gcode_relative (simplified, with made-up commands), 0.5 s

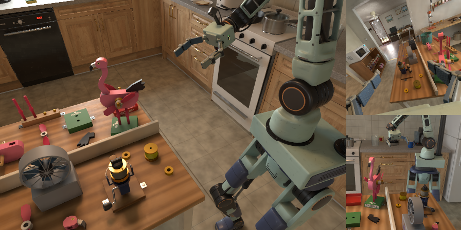R 291 -270 393, 89 30 -34, 28 -95 -11, 138. Base. Camera 569 401 761, -24 -72 -65, -95 32 -1

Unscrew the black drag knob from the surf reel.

M100 (base) 1.7 -23.1 3.3
